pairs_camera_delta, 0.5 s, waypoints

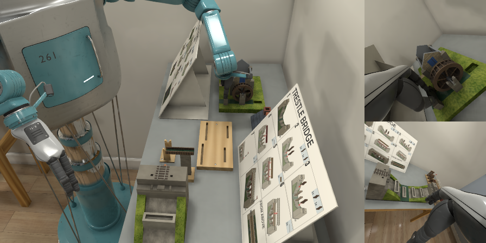R -275 118 712, 4 77 63, 69 44 -58, 96, tips 15 -12 123, 21 106 124, 4 106 125. L 170 -115 1239, 3 75 66, -9 66 -75, 8, tips 17 -31 124, 16 -63 126, 7 -45 62. Base. Camera 768, -4 -77 -63

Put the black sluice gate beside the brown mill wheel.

R: position x=+0 y=+0 z=+0 | L: position x=-2 y=-25 z=-41 rotation rx=+0.6 ry=+6.7 rz=+5.4 grip=+3 thumb thumb_x=-1 thumb_y=+3 thumb_z=+1 index index_x=+0 index_y=-1 index_z=+0 middle middle_x=+0 middle_y=+1 middle_z=+4
